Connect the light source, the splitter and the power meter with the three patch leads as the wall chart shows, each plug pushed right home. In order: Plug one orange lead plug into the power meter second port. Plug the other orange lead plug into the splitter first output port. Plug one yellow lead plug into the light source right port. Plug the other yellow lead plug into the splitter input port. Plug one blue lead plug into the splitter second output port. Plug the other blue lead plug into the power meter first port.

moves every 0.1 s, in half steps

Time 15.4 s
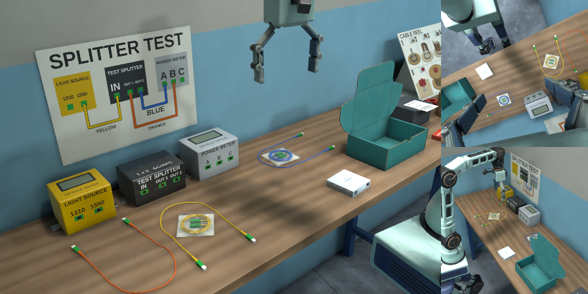C526 R535568478501600500411501454138e604505424

hold
B500502500
B501506501
B502512501
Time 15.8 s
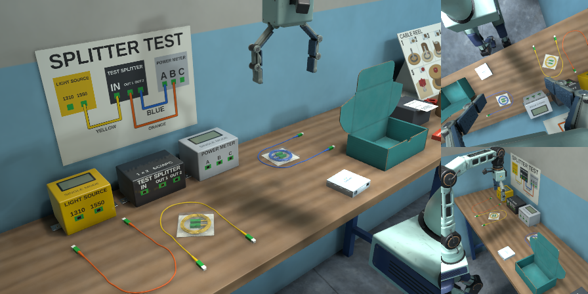C526 R534568478501600500411501454138e603505424

B503519502
B503525502
B504529503
B504532503
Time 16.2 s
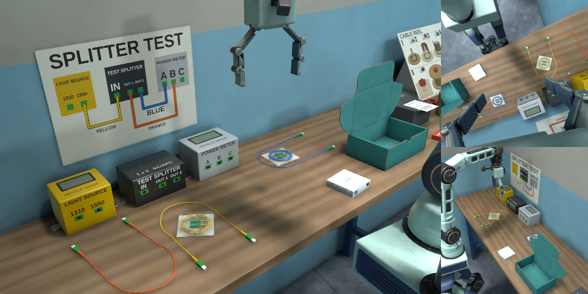C526 R523568473501600500412501453138e594505420

B504533503
B504534503
B505534503
B505534503
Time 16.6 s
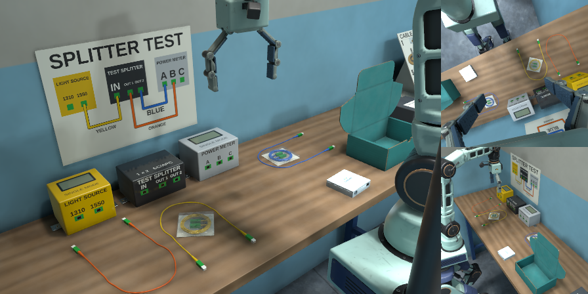C526 R508568467501600501412501452138e580505415

B504531503
B503527503
B503522502
B503517502
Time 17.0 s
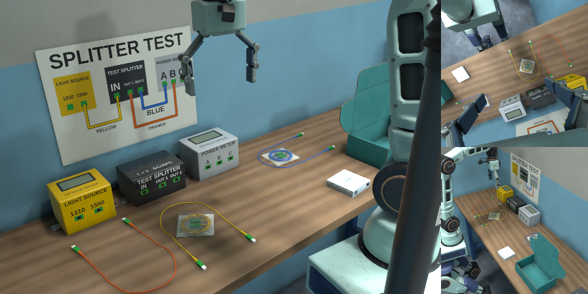C526 R497568462501600501412501452138e568505410

B502512501
hold
hold
hold
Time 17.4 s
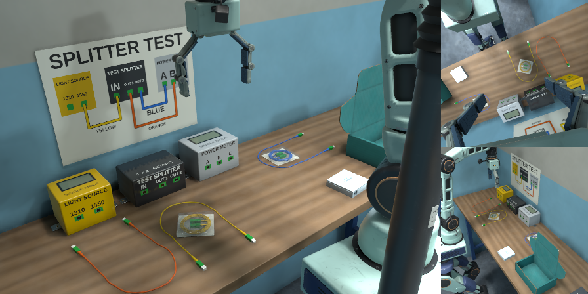C526 R495568461501600501412501452138e565505409

hold
hold
R485516499500498500460
R467534497500496500460
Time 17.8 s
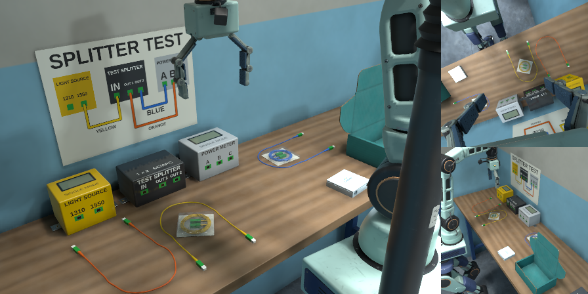C526 R493571461501600501413501451133e565505410

R445558495500492500460
R431574493500490500460
R421584493500488500460
R414588493501488502460
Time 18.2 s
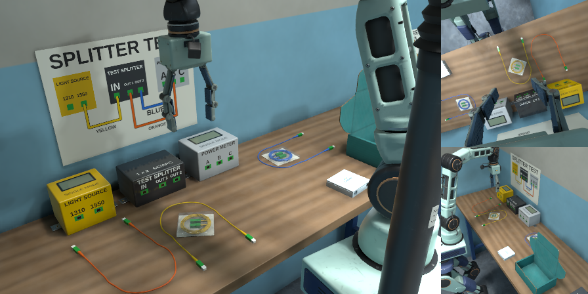C526 R478587460501600500417501444079e555508415

R412592494501486502460
R412592494499486503460
R412590494499488503471
R414590493501488502500
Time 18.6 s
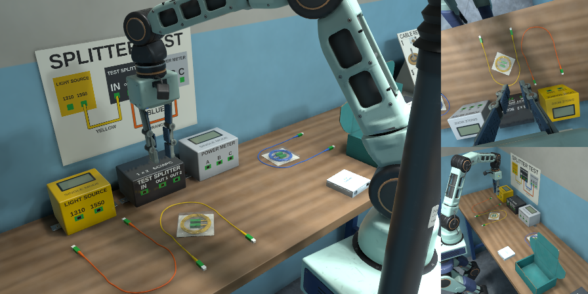C526 R459606459501600500423501436028e538515423

R414590491501488502500
R414590493501488504500
R421594495501488504500
R432592495501490502500
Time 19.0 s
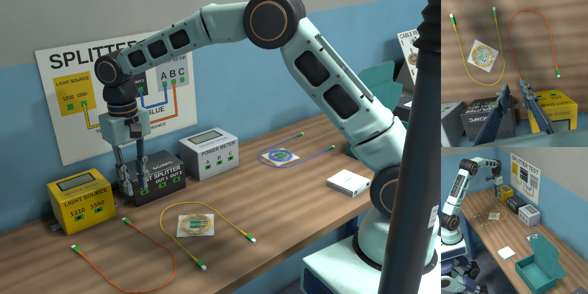C526 R442626457501600500429501430028e522528428

R452584498501492502500
R472572500
R489550500
R498532501
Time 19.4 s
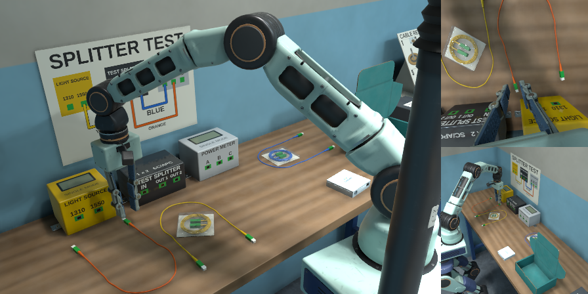C526 R436640457501600500431501428028e513537430

R500516500
hold
hold
hold
hold
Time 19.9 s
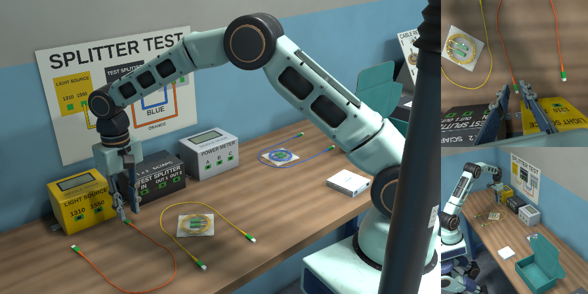C526 R437641457500600500431500428028e513537430

R499512503
R497526503498498501500
R497534503
R499532503
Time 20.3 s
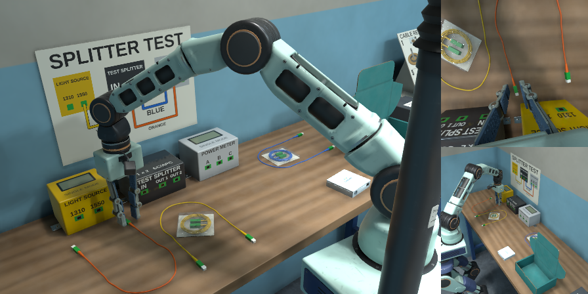C526 R436647457500600499431500427028e512539432

R500524500
R500516500
R500510500
R500506500
hold
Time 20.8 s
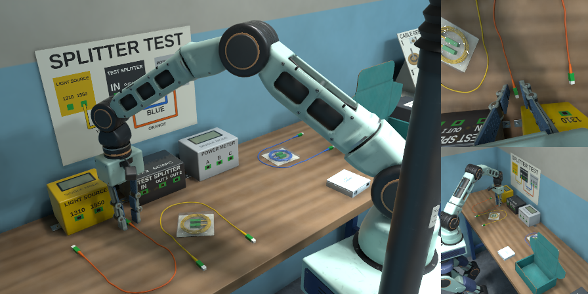C526 R436649457500600500431500427028e511541432

R500506500500500500472
hold
hold
hold
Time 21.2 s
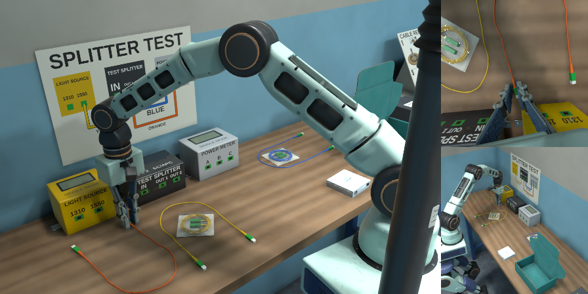C526 R436650458500600500431500427009e511541432

hold
hold
hold
hold
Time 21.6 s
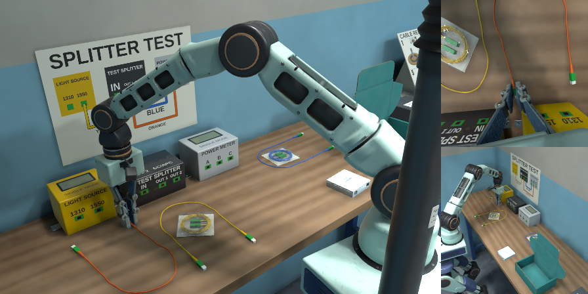C526 R436650458500600500431500427008e511541432

R499480498
R499454498
R503424503
R509408507
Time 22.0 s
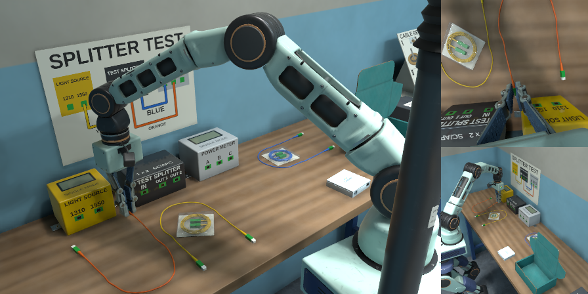C526 R436638458500600500431500427008e513537431

R528418517500502500500
R550440531500504500500
R576466549499506498500
R596486563499506498500
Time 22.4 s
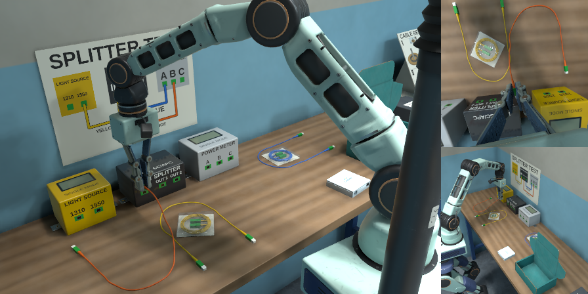C526 R449627466500600500429500430008e523528431

R605496570499508498500
R607496569500508500500
R607496569500508500500
R609496571499508498500
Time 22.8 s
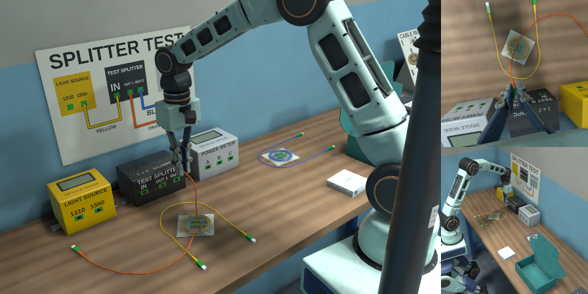C526 R473626481499600500425499434008e537520434

R606496568501508497500
R604498568501508497500
R601498567499508498500
R592504564499506498500
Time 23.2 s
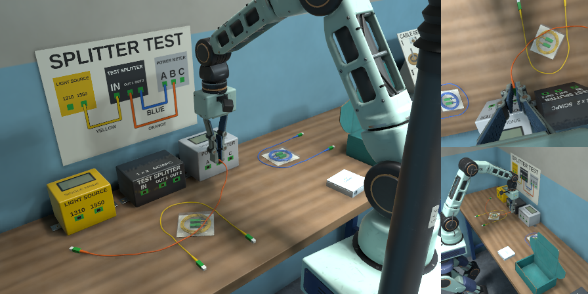C526 R495625495500600499421499438008e547517436

R566520559502506499500
R538540550
R510558539
R493562532
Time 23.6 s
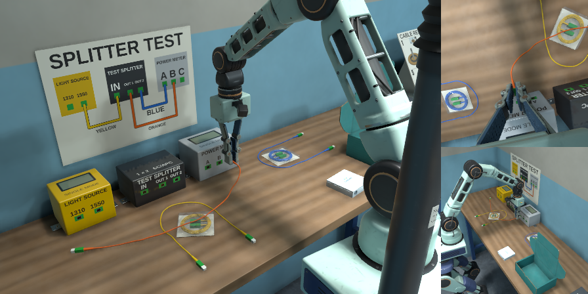C526 R502635505500600499420500440008e547520443

R487550522
R490532512
R494514507
R499504503500502500500
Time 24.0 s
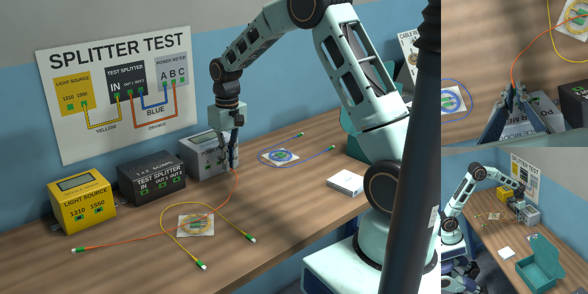C526 R500641508500600500420500440008e544524448

hold
R499500498500500500500
hold
R496500501
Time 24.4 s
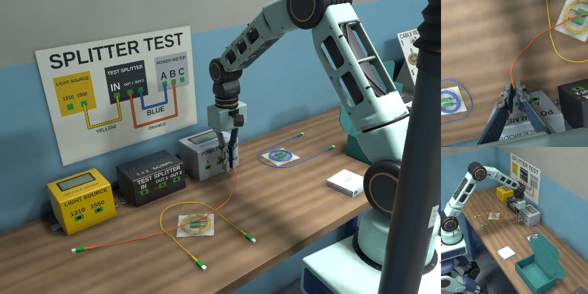C526 R500641508500600500420500440008e544524448

R494498507
R492498507
R493500509
R493500509
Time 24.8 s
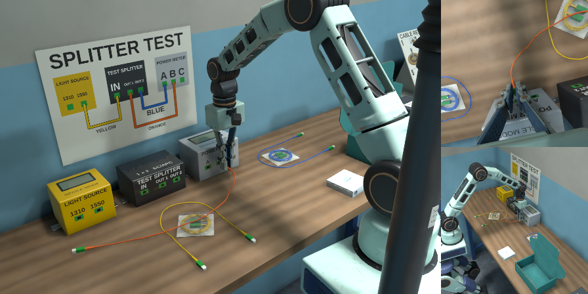C526 R498641510500600500420500440008e543525449

R493500509
R493500509
R493500509501498502500
R493500509
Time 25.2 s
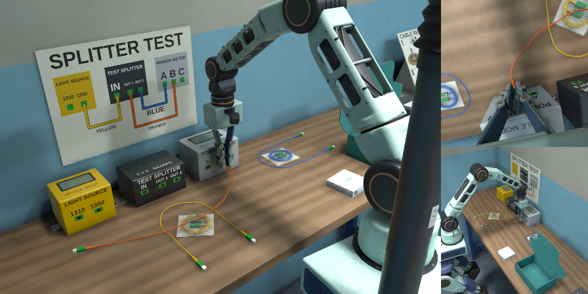C526 R497641511500600500420500440008e542526450

R491500510
R490500512503500501500
R487500516
R485500518503500503500
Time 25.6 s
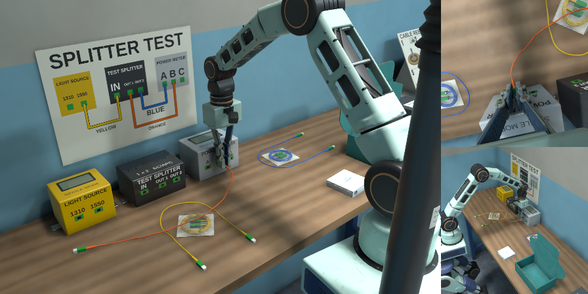C526 R496641512500600499420500440008e541528451

R484498519506500504500
R485498518
R484498519506500504500
R484498521
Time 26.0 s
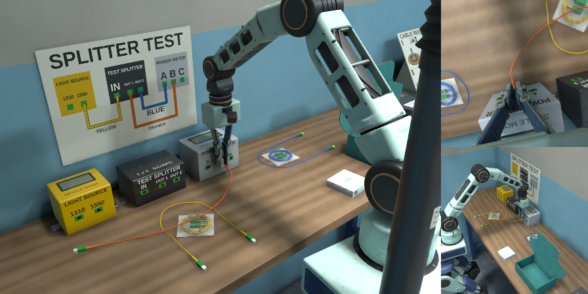C526 R496641513500600500420500440008e541528451

hold
hold
R492500507503500503500
R499500498501500502500
R500500496
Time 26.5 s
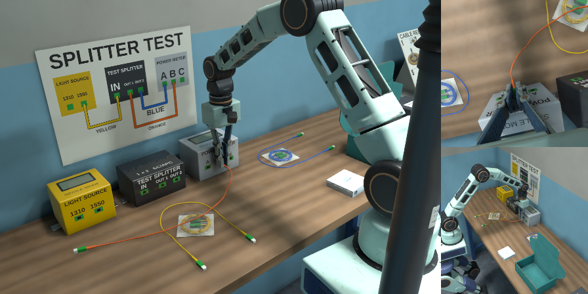C526 R496641513500600500420500440008e541528451

hold
R501500497
hold
R501500497500500500520
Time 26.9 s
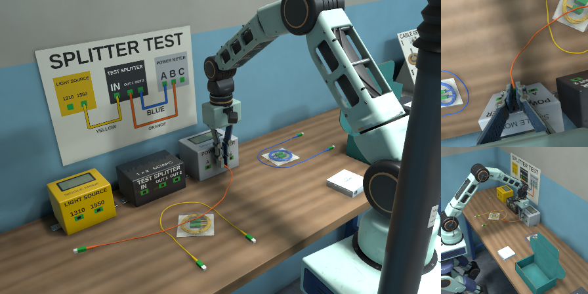C526 R496641513500600500420500440008e541527451

hold
hold
hold
R502498499
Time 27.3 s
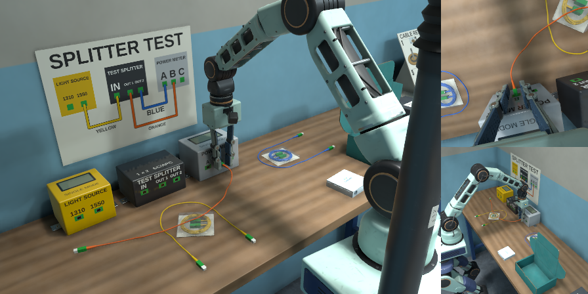C526 R496641512500600500420500440028e542527451

R505480492
R508462482
R501448468500494500500
R486448452499486498500
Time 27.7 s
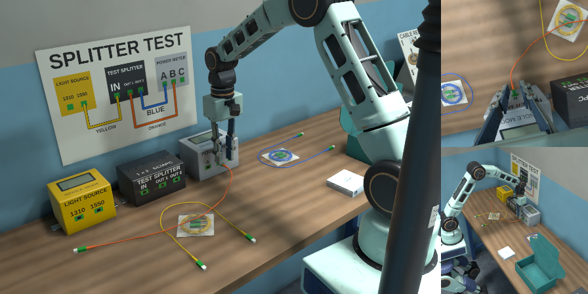C526 R497632507499600500422500437028e544523446

R457464435499476498500
R430484426500468500500
R413496421500462500500
R408498419500460500500
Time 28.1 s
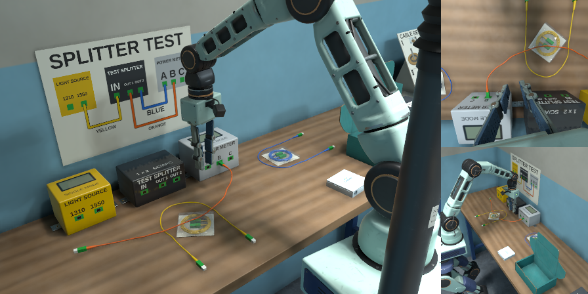C526 R481628491500600501440500420028e542520439

R406500419500460500500
R405502416498460501500
R408502417498460501500
R408502417500460500500
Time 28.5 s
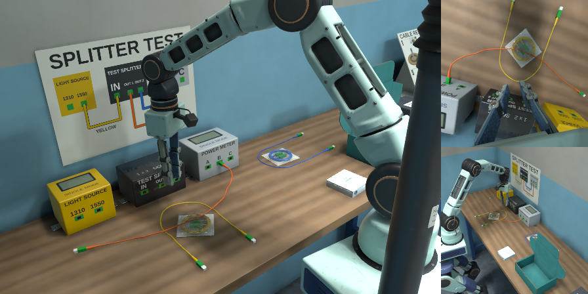C526 R461629473500600500466500406028e533523436

R406502419500460500500
R406502418498460501500
R408502419501462502500
R406502418501460502500
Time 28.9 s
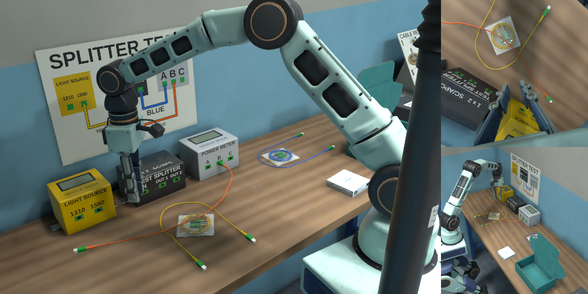C526 R440629456500600500496500400028e522530433

R406502418501460502500
R410506422499462503500
R417516424499464503500
R428532437500468500500
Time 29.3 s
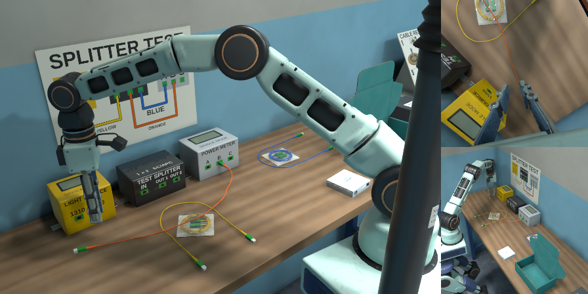C526 R421632439500600500524500403028e508542428

R450548457500478500500
R475558477501490502500
R491548493
R497532499499500503500
